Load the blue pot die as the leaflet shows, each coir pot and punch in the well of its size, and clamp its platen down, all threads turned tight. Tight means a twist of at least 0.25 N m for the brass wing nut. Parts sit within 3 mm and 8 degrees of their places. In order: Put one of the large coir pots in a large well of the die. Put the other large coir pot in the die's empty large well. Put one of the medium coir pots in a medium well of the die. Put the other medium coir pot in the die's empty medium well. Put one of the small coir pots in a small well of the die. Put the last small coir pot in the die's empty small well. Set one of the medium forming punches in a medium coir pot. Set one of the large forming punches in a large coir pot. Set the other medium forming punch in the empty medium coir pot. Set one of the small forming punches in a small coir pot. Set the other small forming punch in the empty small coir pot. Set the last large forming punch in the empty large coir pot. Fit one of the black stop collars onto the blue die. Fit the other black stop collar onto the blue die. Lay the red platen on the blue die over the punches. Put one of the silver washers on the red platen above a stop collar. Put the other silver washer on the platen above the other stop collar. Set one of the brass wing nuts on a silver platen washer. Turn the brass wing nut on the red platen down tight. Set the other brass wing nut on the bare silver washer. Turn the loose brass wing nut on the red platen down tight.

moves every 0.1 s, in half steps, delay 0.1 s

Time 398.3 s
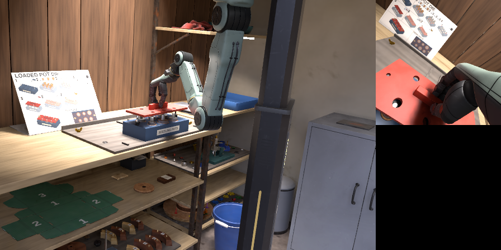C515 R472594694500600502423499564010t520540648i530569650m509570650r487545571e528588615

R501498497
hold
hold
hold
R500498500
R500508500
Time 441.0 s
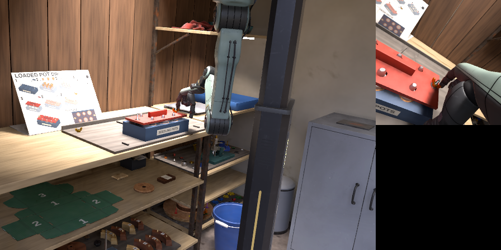C515 R506604710491599511439486578059t520505649i520614649m508552589r487548579e537590608

R478500462i500493501
R478500475i502491502
Ri504490502
R485502488i504491502
Ri505491501
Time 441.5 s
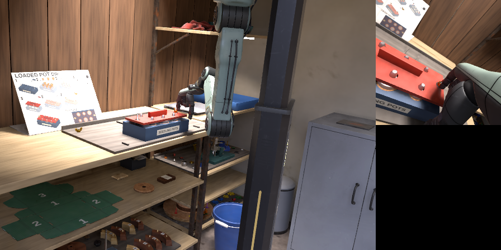C515 R505604705492599512441486579058t520505649i516610649m508552589r487548579e538590600

hold
R493502495t500501500i504497501
R504496503t500504500i502501500
R510486511t500506499i502498499
R509472513499488498500t500509493i500495493
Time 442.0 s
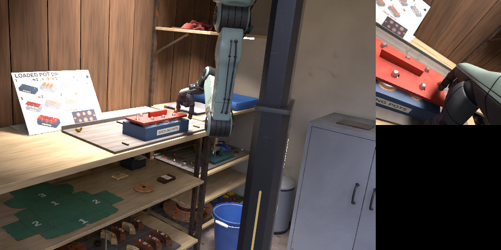C515 R505604705492599511440486579053t520506649i519603650m508552589r487548579e538591601

R505464511498482496500t501511486i500492488
R495472516495478496500t502511482i502492484
R482488523495474496500t502508487i503492487
R477498525497474495500t501508493i502491493
R476502523497474495500t500507498i501490498
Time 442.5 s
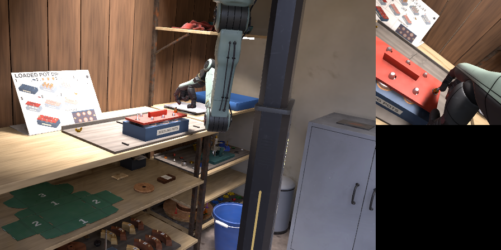C515 R504598709493599508427489567029t522523631i522590632m508552589r487548579e537589614

R478502523495472496500t500506500i500495500
R480502522495472496500i500499500
R478504523498474496500t501500499i501495499m500500499r500500499
R476506523498474496500t500497500i500498500m500500501r500500501
R478508523495474496500t500501500m500500501r500500501
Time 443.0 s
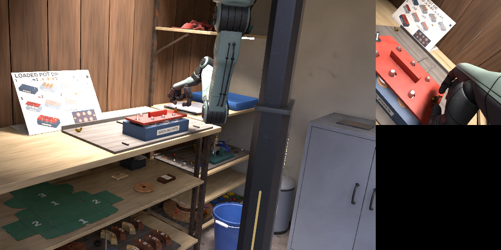C515 R497599716497600503410496544017t522530628i523580630m508552589r487548579e535585629

R480514522497474495500t500502500i500498500m499500500r500501500
R486526516498480496500t501508497i502492497m500500497r500500497
R492536506499486498500t500501500i500501500m500501500r499500500
R498534501m500500501r500500501
R501528497
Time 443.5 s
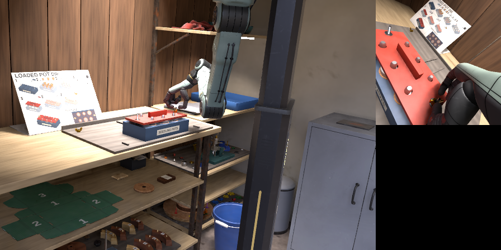C515 R494606720500600500403500526012t523534628i524577629m508553589r486548579e533581638

R502514499t500500501
R500504500500500500500
hold
hold
R502500499500532500500t500502499i500499500
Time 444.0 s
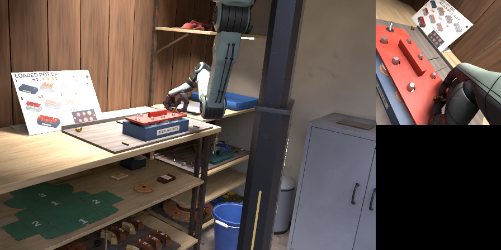C515 R494609720500600500403500526014t522533629i523580630m508552589r487549580e533581637

R502500499500564500500t500505499i501495500
R501498497500576500500t500505500
R501498497502576499500i500495500
R501500497502574499500t500499500i500495500
R499500498502572499500t500496500i500498501
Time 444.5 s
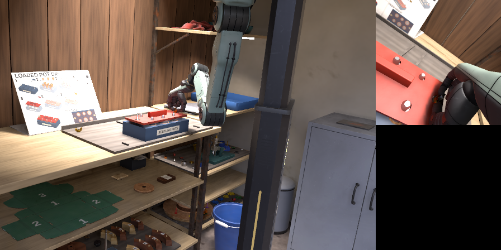C515 R494608720500600500435501576008t521537629i524575630m508552589r487549580e533586625

R501500497502572499500t502501499i500497499r500500499
R503500496502572499500t503506498i501495498m500500497r500500497
R502500495500572500500t504509497i501493496m500500496r500500496
R501500497500572500500m500500496r500500496
R501500497502574499500i501492497m500500496r500500497
